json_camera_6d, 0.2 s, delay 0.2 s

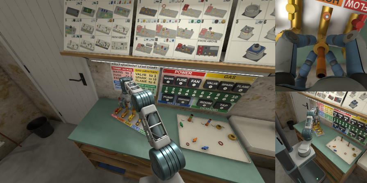R -95 132 883, 0 79 61, -44 -55 71, 35, tips 0 -27 157, 28 0 157, 0 27 156, -26 0 157. Base. Camera 735, 0 -79 -61
{"arm": {"position": [-0.095, 0.132, 0.883], "rotation": [-0.897, 0.270, -0.350, -0.441, -0.553, 0.707], "gripper": 0.035, "thumb": [0.000, -0.027, 0.157], "index": [0.028, 0.000, 0.157], "middle": [0.000, 0.027, 0.156], "ring": [-0.026, 0.000, 0.157]}, "base": [0.000, 0.000, 0.000]}

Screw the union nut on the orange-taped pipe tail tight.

{"arm": {"position": [-0.096, 0.132, 0.883], "rotation": [-0.789, 0.377, -0.486, -0.615, -0.486, 0.621], "gripper": 0.026, "thumb": [0.000, -0.021, 0.156], "index": [0.020, 0.000, 0.155], "middle": [0.000, 0.018, 0.154], "ring": [-0.018, 0.000, 0.155]}, "base": [0.000, 0.000, 0.000]}
